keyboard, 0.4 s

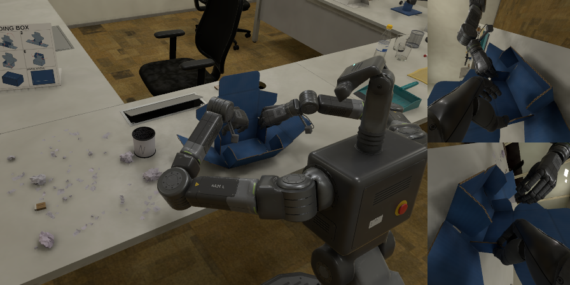R 254 884 1252, -28 82 50, -92 -9 -37, 0, tips 14 39 124, 17 51 125, 6 45 63, -10 43 56, -22 42 51. L 115 822 1130, -21 87 45, -89 2 -45, 48, tips 15 -15 125, 21 -78 125, 4 -78 125, -13 -78 122, -28 -81 109. Base. Camera 963, 3 61 79, 100 -6 0

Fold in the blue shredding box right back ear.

R> d1 f2 s3 thumb 1 9 -6 index 1 -9 -6 L> a18 f64 s6 x10 thumb 0 -4 0 index 0 5 0 middle 0 4 0 ring 0 6 0 little 0 8 0
